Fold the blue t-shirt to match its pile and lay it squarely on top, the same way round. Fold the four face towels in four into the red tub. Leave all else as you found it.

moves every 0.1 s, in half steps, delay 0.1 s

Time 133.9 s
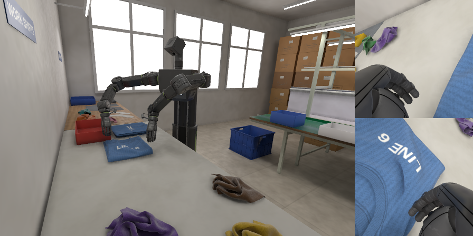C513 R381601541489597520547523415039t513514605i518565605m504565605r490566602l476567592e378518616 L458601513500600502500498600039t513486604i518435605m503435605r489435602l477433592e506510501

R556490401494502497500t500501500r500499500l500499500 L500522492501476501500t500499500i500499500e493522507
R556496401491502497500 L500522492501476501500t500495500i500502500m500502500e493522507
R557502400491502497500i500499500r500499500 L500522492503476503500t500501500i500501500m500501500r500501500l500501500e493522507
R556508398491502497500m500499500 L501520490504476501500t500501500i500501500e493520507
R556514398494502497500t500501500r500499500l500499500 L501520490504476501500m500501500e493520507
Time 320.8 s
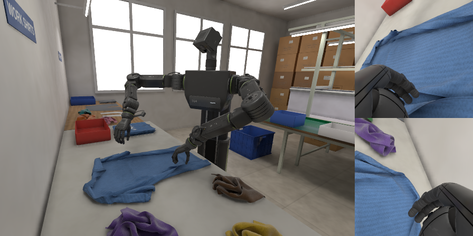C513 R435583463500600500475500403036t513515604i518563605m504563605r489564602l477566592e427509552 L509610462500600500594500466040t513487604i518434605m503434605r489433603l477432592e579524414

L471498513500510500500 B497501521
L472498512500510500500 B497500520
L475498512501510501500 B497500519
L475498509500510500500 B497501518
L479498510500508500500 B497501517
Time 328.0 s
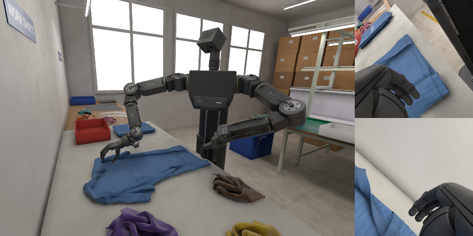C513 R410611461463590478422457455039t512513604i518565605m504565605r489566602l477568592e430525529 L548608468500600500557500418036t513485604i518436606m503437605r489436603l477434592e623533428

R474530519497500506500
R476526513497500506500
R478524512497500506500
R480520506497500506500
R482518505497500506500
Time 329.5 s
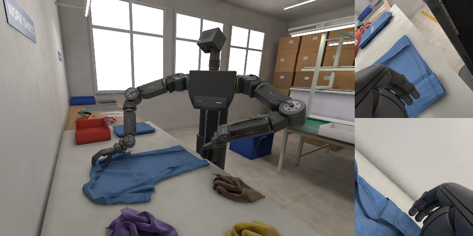C513 R396619460457587475424450458040t512513604i518565605m504565605r489566602l477568592e432532525 L548608468500600500557500418036t513485604i518436606m503437605r489436603l477434592e623533428

R486498492
hold
hold
hold
hold
Rt501501500
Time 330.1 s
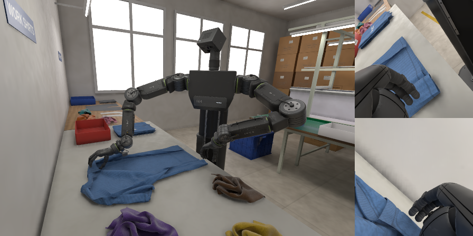C513 R394619459457587475425450458040t513513604i518565605m504565605r489566602l477568592e432532524 L548608468500600500557500418036t513485604i518436606m503437605r489436603l477434592e623533428

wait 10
R500496500
R500492500t500500501
R499492499
R497494497t499500500
R491496495
R486496492t500500499e501498484
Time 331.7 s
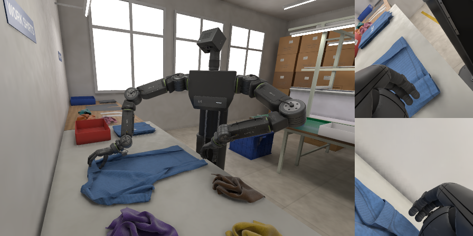C513 R393618458457587475425450458040t513513605i518565605m504565605r489566602l477568592e432532524 L548608468500600500557500418036t513485604i518436606m503437605r489436603l477434592e623533428

R480496489
R477498486t500502500i500498500m500498500r500498500
Rt500506500m500499500r500494500l500494500 L503498500
R494500497t500502500m500498500r500497500l500500499
R504500501t500502500r500495500l500496499
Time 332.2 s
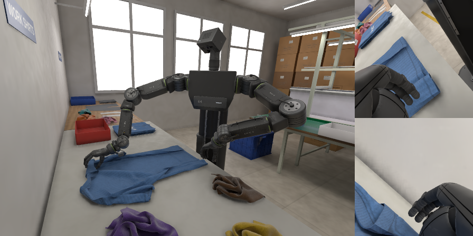C513 R389618456457587475425450458035t513516604i518563605m504564605r489561602l477565592e432532521 L548608468500600500557500418036t513485604i518436606m503437605r489436603l477434592e624533428

R507500504t500506499i500496500m500497500r500496500l500495500
R509502505t500504500i500495500m500495500r500497500l500496500
R509502505t500504500r500497500l500495500
R507502504t500503500i500495500m500495500l500497500
R509502503t500501500i500499500m500499500r500496500l500495500
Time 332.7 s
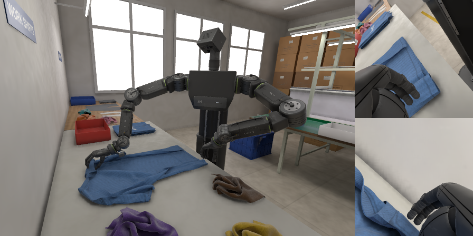C513 R390619457456587475425450458024t513521604i518557605m504558605r489557602l477559592e432532522 L548608468500600500557500418036t513485604i518436606m503437605r489436603l477434592e624533428

R509502503t500507498i500496499m500498499r500496500l500496500
R509502505t500503500i500496500m500496500r500495500l500496500
R507500504l500496500
R507500504t500501501m500496500r500495500l500495500
R507500504t500502501i500496500m500495500
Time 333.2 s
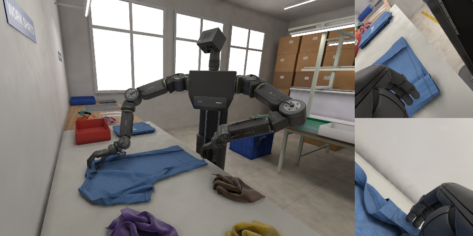C513 R391620457457587475425450458016t513525604i517553605m504553605r489550603l477552592e432532522 L548608468500600500557500418036t513485604i518436606m503437605r489436603l477434592e624533428

R509502505t500503500i500495500m500495500
Rt500504500
Rt500504499i500499500m500499500r500497500l500497500
Rt501510497i500496498m500498499r500496500l500496500
Rt501516494i500492497m500496498l500496500
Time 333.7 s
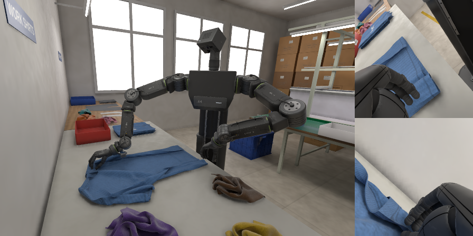C513 R392620458457587475425450458003t513533603i517547604m504549605r489546603l477548592e432533522 L548608468500600500557500418036t513485604i518436606m503437605r489436603l477434592e624533428

Rt501516494i500492497
Rt501512496
hold
Ri499493497m500497499r500499500l500499500
Rt501512495i499492497m500496499r500498500
Rl500499500
Ri499491497
Rl500499500
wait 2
R497490497501500499500
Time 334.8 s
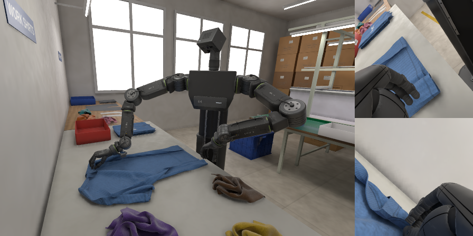C513 R392620458457587475425450458000t513535603i517548605m504547605r489543603l477544592e432533522 L548608468500600500557500418036t513485604i518436606m503437605r489436603l477434592e624533428

R493484493503500497500
R487476490503500494500
R484472490504500493500i500491497
R480470489504500493500
R477470489505500491500t501513495r500499500
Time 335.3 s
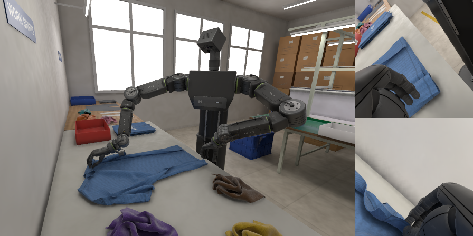C513 R389617456460589477423454456000t513535603i517547605m504547605r489543603l477544592e431530523 L548608468500600500557500418036t513485604i518436606m503437605r489436603l477434592e624533428

R476472488505500491500m500496499l500499500
R474476486505500489500i499491497
R473482485505500489500m500495498
R473490485505500489500t501514494i499490496
R473500485507500490500r500499500
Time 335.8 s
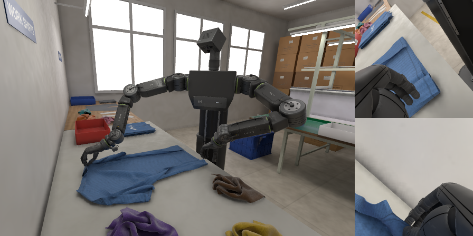C513 R384613453467592481419462455000t513535603i517547605m503546605r489542603l476543592e431527523 L548608468500600500557500418036t513485604i518436606m503437605r489436603l477434592e624533428

R474508486507500490500
R474514486507500490500
R477518486504500490500
R479522488504500490500
R480524489504500493500
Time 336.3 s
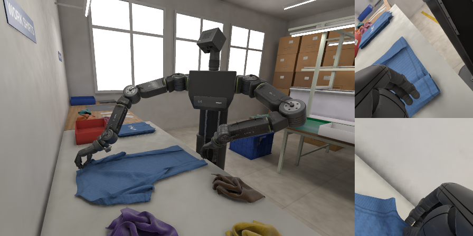C513 R378616450474595485417470453000t513535603i517547605m503546605r489541603l476543592e432529517 L548608468500600500557500418036t513485604i518436606m503437605r489436603l477434592e624533428

R481524490504500493500
R486520492
R490512493t501509497i501493498m500498499r500503500l500502500
R493506496500500503500t500500499i501498499m500501499r500506500l500505500
R493500496497500506500t500490501i501506500m500507500r500511500l500511500
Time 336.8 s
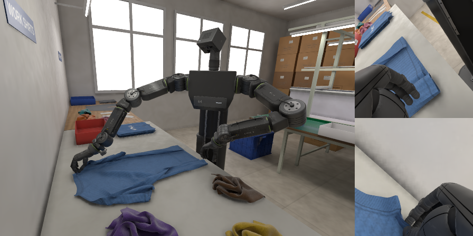C513 R375621449477596487416473453000t513535603i518548605m503547605r489543602l476545592e435533512 L548608468500600500557500418036t513485604i518436606m503437605r489436603l477434592e624533428

R491498495495500509500t499493501i500502500m500503500r500507500l500506500
R487496493493500513500t499488501i500508500m500508501r500508499l500507500
R484496493492500514500t500495501i500503500m500503501r500504500
R484494490490500516500t500492500i500508500m500508500r500509500l500508500
R487490490490500516500t500498500i500502500m500502500r500503500l501504500
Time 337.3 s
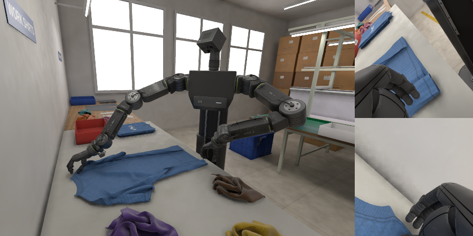C513 R372620447470594482418465454019t512523605i518555605m503555605r489554602l476555592e437537510 L548608468500600500557500418036t513485604i518436606m503437605r489436603l477434592e624533428

R490480493492500514500t500494500i500507500m500507500r500507500l501508500e504504493
R496468499t500494500i500506500m500506500r500506500l500507500e492484500
R504450504500500500500t500495500l500506500
R521436509504498493500
R554430513508492489500
